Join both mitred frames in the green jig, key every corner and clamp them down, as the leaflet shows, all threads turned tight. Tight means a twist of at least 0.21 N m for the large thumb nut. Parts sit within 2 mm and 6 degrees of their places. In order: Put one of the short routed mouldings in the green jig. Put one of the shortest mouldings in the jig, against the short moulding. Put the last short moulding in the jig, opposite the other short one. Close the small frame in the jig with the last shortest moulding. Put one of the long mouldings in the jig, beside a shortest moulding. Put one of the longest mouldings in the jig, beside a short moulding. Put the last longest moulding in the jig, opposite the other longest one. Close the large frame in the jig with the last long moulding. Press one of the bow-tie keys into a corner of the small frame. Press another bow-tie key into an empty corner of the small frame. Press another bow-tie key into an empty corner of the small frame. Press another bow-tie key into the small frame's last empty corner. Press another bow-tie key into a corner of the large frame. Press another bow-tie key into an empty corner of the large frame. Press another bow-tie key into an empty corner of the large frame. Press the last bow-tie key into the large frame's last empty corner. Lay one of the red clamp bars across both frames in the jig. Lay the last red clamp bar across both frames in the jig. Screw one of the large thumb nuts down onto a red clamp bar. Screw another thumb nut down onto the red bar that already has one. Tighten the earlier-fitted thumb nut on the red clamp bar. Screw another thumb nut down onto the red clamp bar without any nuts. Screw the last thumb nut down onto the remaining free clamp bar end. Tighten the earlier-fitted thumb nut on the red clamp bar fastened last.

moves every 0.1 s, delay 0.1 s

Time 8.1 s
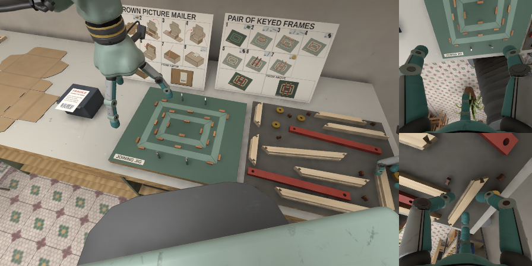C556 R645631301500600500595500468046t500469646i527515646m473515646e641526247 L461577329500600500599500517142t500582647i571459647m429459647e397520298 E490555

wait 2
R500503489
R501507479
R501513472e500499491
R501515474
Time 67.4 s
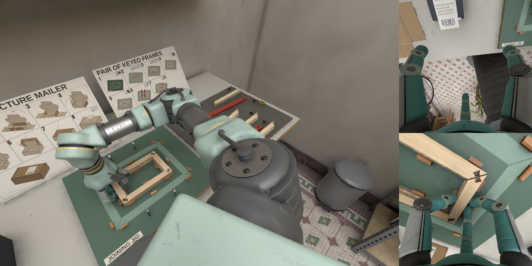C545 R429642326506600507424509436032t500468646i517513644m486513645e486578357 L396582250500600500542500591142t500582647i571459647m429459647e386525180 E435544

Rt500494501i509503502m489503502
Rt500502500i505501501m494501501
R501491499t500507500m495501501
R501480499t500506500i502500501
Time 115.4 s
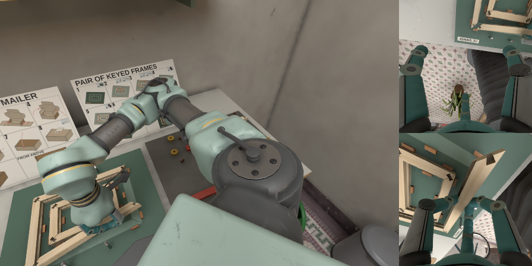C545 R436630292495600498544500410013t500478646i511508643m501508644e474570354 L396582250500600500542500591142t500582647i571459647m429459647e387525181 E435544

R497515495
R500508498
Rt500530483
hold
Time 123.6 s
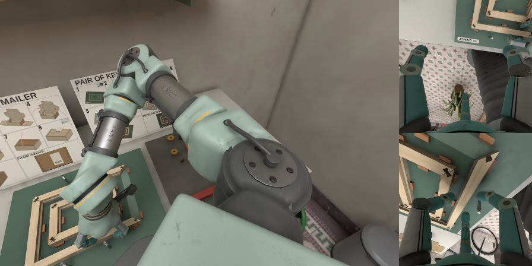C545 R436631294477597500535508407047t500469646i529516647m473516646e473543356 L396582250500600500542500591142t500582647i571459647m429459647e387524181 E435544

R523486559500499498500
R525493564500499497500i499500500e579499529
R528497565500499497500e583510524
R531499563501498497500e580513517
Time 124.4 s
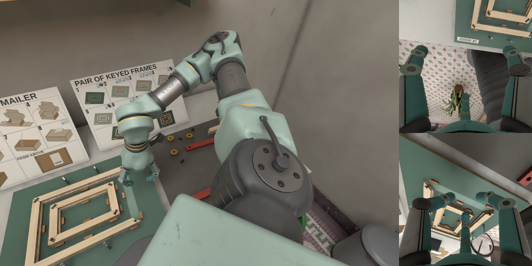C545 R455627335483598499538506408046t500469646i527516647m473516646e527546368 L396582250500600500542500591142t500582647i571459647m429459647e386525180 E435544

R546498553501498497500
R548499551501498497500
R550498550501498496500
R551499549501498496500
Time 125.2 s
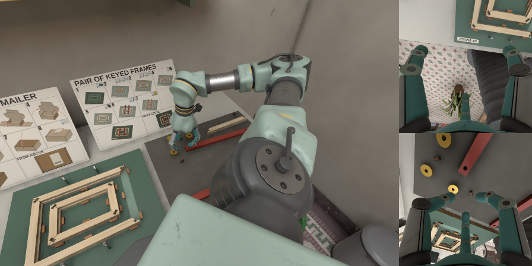C545 R488627371490599499542503410046t500469646i527516647m473516646e564556356 L395582250500600500542500591142t500582647i571459647m429459647e386525180 E435544

R553498547501498496500
R553498547501498496500e515504490
R552498547501498496500
R552498547501498496500
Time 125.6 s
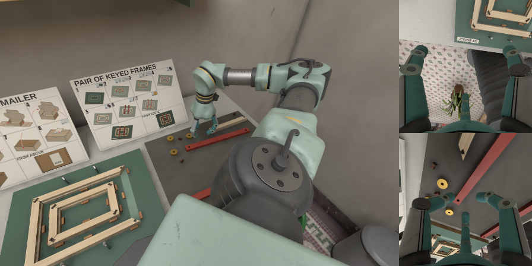C545 R506627387494600499544502410046t500469646i527516647m473516646e570557352 L395582250500600500542500591142t500582647i571459647m429459647e386525180 E435544

R551499546
R550501544501498497500
R546506541501499497500
R541512536501499497500e488500509
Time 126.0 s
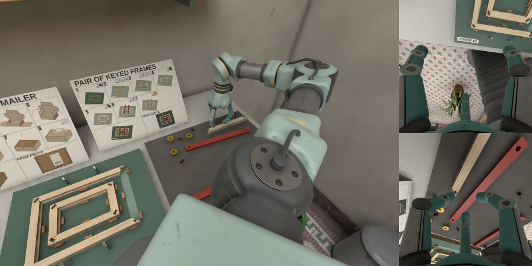C545 R523628403497600499546501411046t500469646i527516647m473516646e571556352 L395582250500600500542500591142t500582647i571459647m429459647e385525180 E435544

R531517527501499497500e488503507
R520519517
R510516508
R505510502
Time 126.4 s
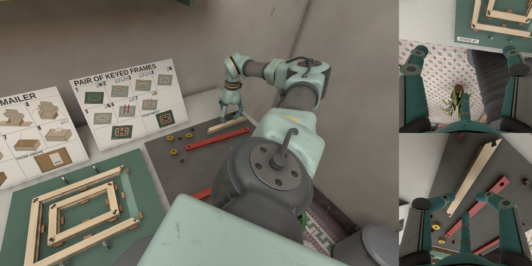C545 R533634413500600499547499412046t500469646i527516647m473516646e567556354 L395582250500600500542500591142t500582647i571459647m429459647e385525180 E435544

R502504500
R501500498
hold
hold
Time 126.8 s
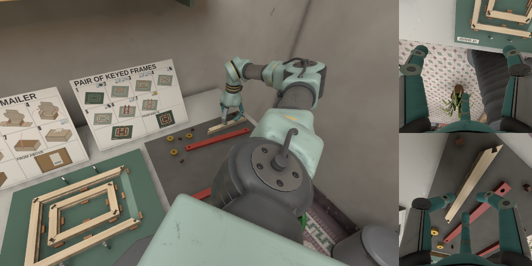C545 R534636413500600500547500412046t500469646i527516647m473516646e567557354 L395582250500600500542500591142t500582647i571459647m429459647e386525180 E435544

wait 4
R500497498
hold
hold
R500498498
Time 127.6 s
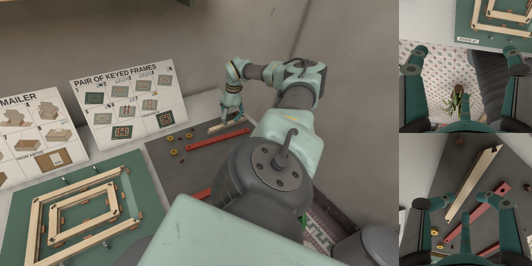C545 R534636413500600500547500412046t500469646i527516647m473516646e567557354 L395582250500600500542500591142t500582647i571459647m429459647e385525180 E435544

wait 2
R501505499
R501512500
R501517500
R501517499
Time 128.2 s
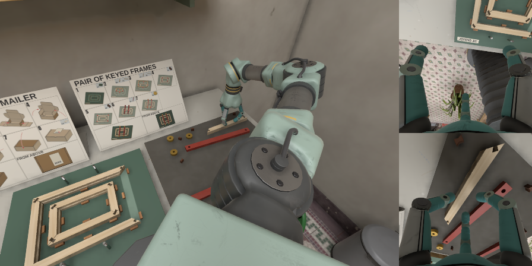C545 R534639413500600500547500412046t500469646i527516647m473516646e566557355 L395582250500600500542500591142t500582647i571459647m429459647e385525180 E435544

R501514499
R501510499
R501506499
R501503498
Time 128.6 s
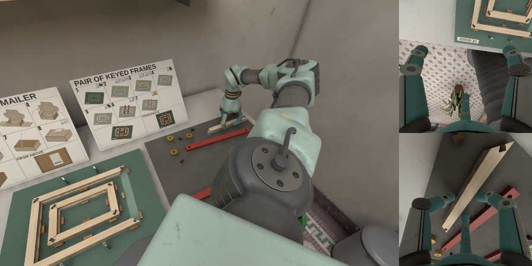C545 R534644413500600500547500412046t500469646i527516647m473516646e564557356 L395582250500600500542500591142t500582647i571459647m429459647e386525180 E435544

hold
hold
hold
Rt500503500i497498500m503498500
Rt500504500i496498500m504498500
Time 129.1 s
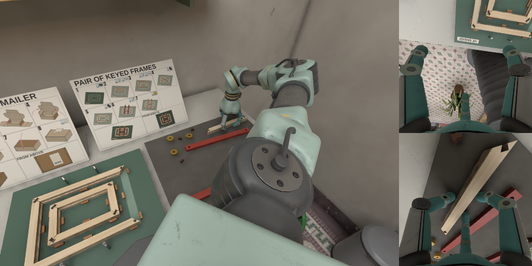C545 R534645413500600500547500412045t500469646i527515647m474515646e564557356 L395582250500600500542500591142t500582647i571459647m429459647e386525180 E435544

Rt500504500i496498500m504498500
Rt500504500i496497500m504498500
Rt500504500i496497500m504498500
Rt500504500i496497500m504498500
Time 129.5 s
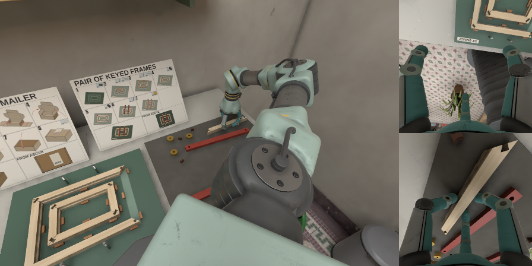C545 R534645413500600500547500412034t500474646i522513647m479513646e564557356 L395582250500600500542500591142t500582647i571459647m429459647e386525180 E435544

Rt500499500i496497500m504497500
Ri495497500m501499500
Ri495497500m499500500
Ri495497500
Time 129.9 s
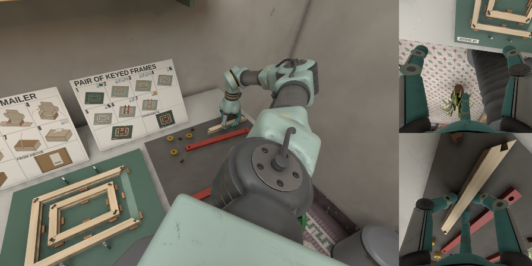C545 R534645413500600500547500412031t500473647i518511647m481512647e564557356 L395582250500600500542500591142t500582647i571459647m429459647e385525180 E435544

Rt500507498i493495496m508495497
Rt500519492i479487486m523486487
Rt500529484i469480474m533480475
Rt500528485i472481475m528482476
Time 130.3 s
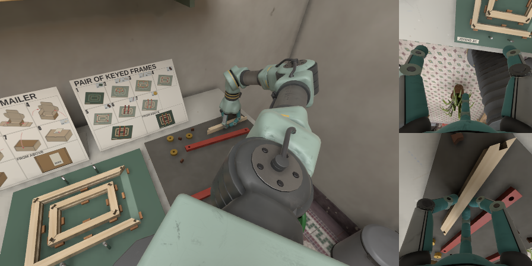C545 R534645413500600500547500412013t500477645i505508642m494508641e564557356 L395582250500600500542500591142t500582647i571459647m429459647e386525180 E435544

Rt500529484i477481478m523482479
Ri477481478
R500496498
R500485498
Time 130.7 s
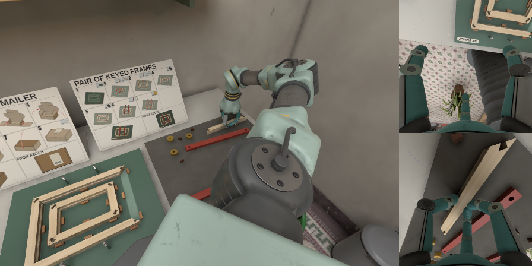C545 R534645413500600500547500412012t500477645i505508642m495508641e564557356 L395582250500600500542500591142t500582647i571459647m429459647e386525180 E435544

R500471498
R497457495500498500500
R492450490500496500500
R479456478500490500500
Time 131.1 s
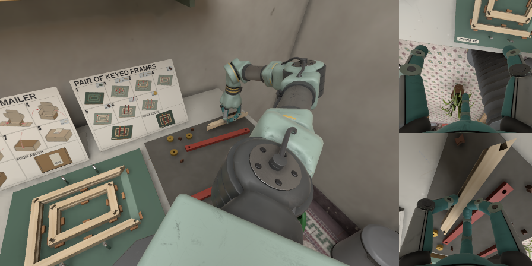C545 R533633412500600500549500413012t500477645i505508642m495508641e568556353 L395582250500600500542500591142t500582647i571459647m429459647e385525180 E435544

R467467467500484500500
R457481458500479500500
R452490453500477500500
R450495451500476500500
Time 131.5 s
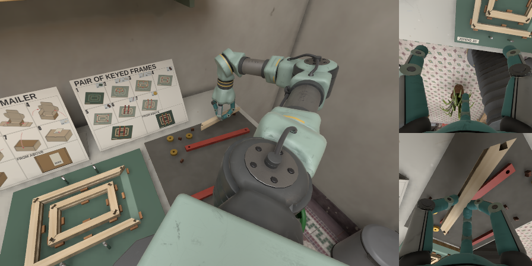C545 R520625400500600500566500425012t500477645i505508642m495508641e570554352 L395582250500600500542500591142t500582647i571459647m429459647e385525180 E435544

R450497450499475500500e487500508
R450498451499475500500e481501512
R450498451499475500500e477501514
R450498451500476500500
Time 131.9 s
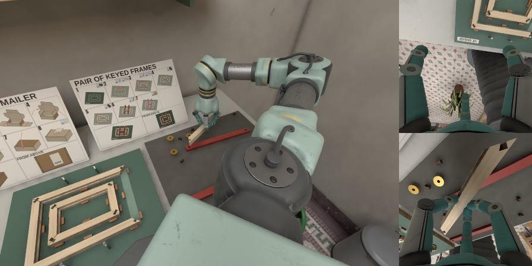C545 R503625384501600500585500448012t500477645i505508642m495508641e566553355 L395582250500600500542500591142t500582647i571459647m429459647e386525180 E435544

R450498450500476501500
R450498450499476501500
R450498451499475501500
R450498451499475500500
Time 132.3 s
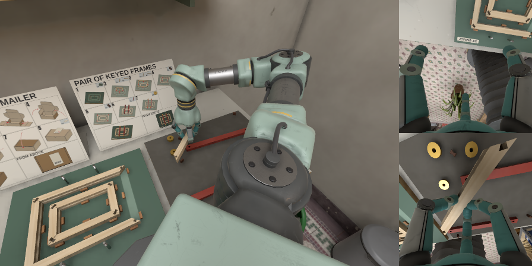C545 R485624367500600500597500474012t500477645i505508642m495508641e554552361 L395582250500600500542500591142t500582647i571459647m429459647e386525180 E435544

R450499451500475500500
R450499451500476500500e440496517
R450499451500476501500e436496514
R451498450499476501500e432495511
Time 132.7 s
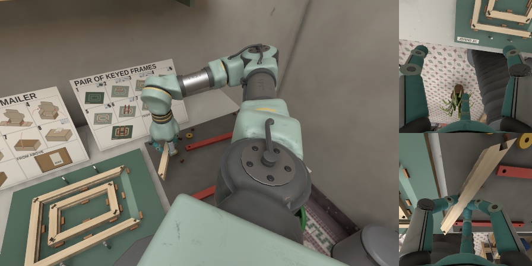C545 R468625351500600500600500503012t500477645i505508642m495508641e535551367 L396582250500600500542500591142t500582647i571459647m429459647e386525180 E435544

R451498450499476500500e429496506
R452500452500476500500e428498502
R454503454500477500500e429500497
R459510459500480501500
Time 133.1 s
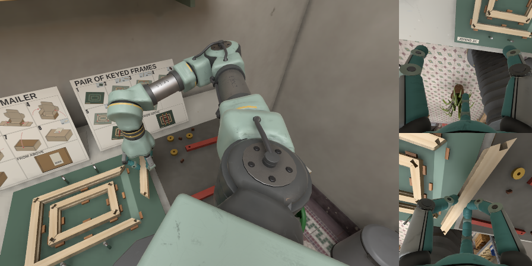C545 R452625335501600500595499531012t500477645i505508642m495508641e511550368 L396582250500600500542500591142t500582647i571459647m429459647e386525180 E435544

R466516466500483501500
R477520476500488501500
R488521486
R495515493
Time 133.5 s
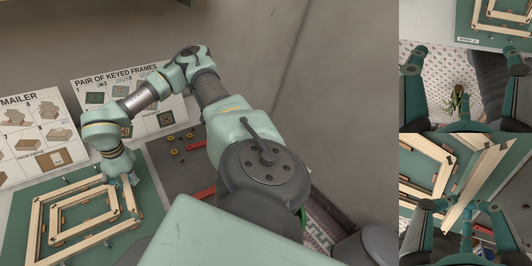C545 R442632326500600500589500546012t500477645i505508642m495508641e497553365 L396582250500600500542500591142t500582647i571459647m429459647e386525180 E435544

R499508497
hold
hold
hold
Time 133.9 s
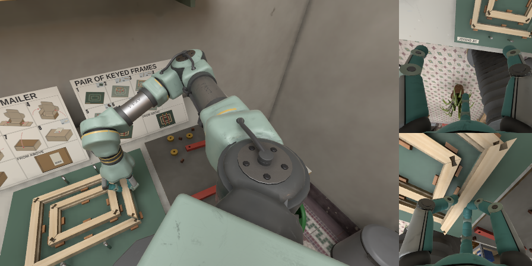C545 R442634326500600500589500546012t500477645i505508642m495508641e496555365 L396582250500600500542500591142t500582647i571459647m429459647e386524180 E435544

hold
R500499499500499500500
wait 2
R501498499500500500500
hold
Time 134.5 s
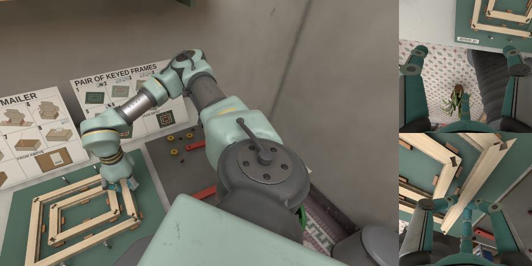C545 R442634326500600500588500547012t500477645i505508642m495508641e496555365 L396582250500600500542500591142t500582647i571459647m429459647e386525180 E435544

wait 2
R503501500497500505500
R506504501494501511500
R509506502492501515500
R509506502492501515500
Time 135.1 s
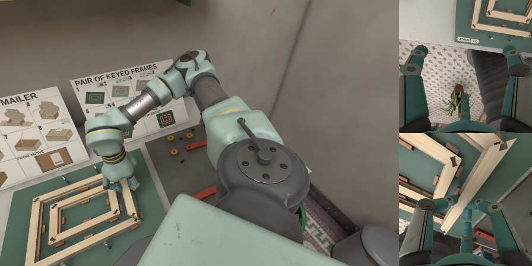C545 R442635326493600496588508546012t500477645i505508642m495508641e505557367 L396582250500600500542500591142t500582647i571459647m429459647e387525180 E435544

R506507501494500511500
R503508500
R499507498499500502500
R498506497
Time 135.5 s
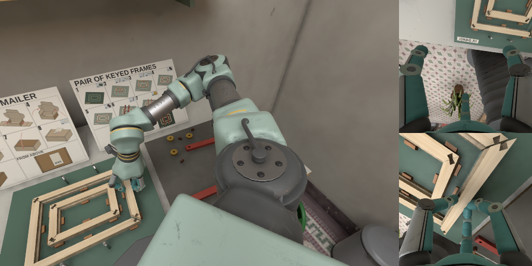C545 R443638326481598489587522545012t500477645i505508642m495508641e511560367 L396582250500600500542500591142t500582647i571459647m429459647e386525180 E435544

R498504497
R500502498
R501501499
R501501499
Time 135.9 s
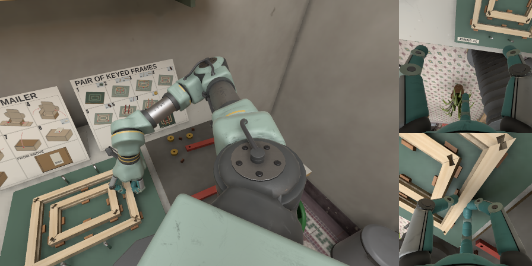C545 R443640326481598489587521545012t500477645i505508642m495508641e511560367 L396582250500600500542500591142t500582647i571459647m429459647e386525180 E435544

R501501499
R501500499
R501500498502500497500
R500501498504499494500
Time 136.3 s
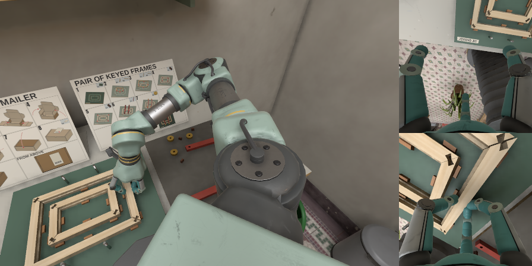C545 R443641326481598489587521545012t500477645i505508642m495508641e511561367 L396582250500600500542500591142t500582647i571459647m429459647e386525180 E435544

R499502498505499491500
R499502498505499491500
hold
R500499498502500497500
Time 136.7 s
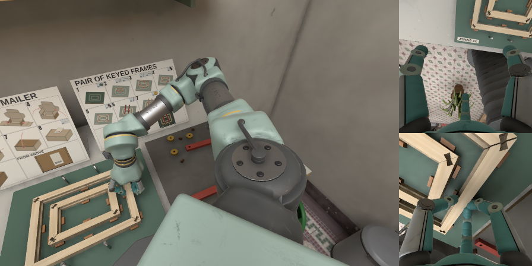C545 R443642326491599494588511547012t500477645i505508642m495508641e504560366 L396582250500600500542500591142t500582647i571459647m429459647e386525180 E435544

hold
R501499499
hold
hold
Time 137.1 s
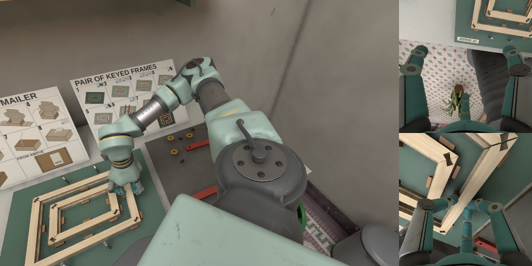C545 R443642326492600495588509546012t500477645i505508642m495508641e503560366 L396582250500600500542500591142t500582647i571459647m429459647e386525180 E435544

hold
Rt500515493i487490490m512490491
Rt500499500i499500500m501500500
Rt500498500i501501500m499501500
Rt500497500i502501500m498501500
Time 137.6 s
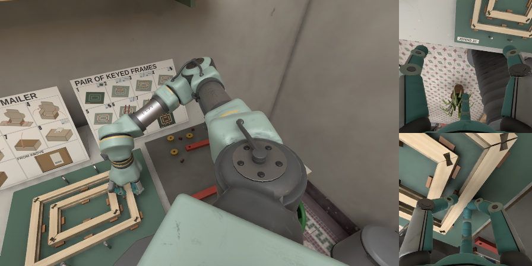C545 R443642326492600495588509546015t500475645i506509643m493509642e503560366 L396582250500600500542500591142t500582647i571459647m429459647e386525180 E435544

Rt500497500i503502500m497502500
Rt500497500
Ri502501500
hold
R500492499t500498501
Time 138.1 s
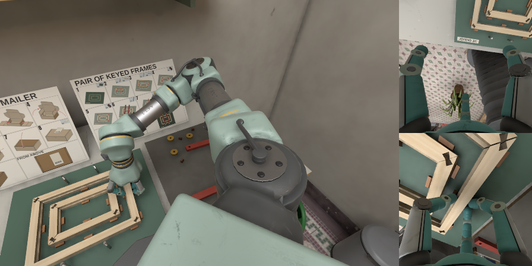C545 R443642326492600495588509546021t500473645i509511642m490511642e503560366 L396582250500600500542500591142t500582647i571459647m429459647e386525180 E435544

R500479499
R504466502500496500500i505502501m495502501
R511457507501488500500t500501501i510503503m491503503
R521461515502478500500t500502500i512503503m489502503
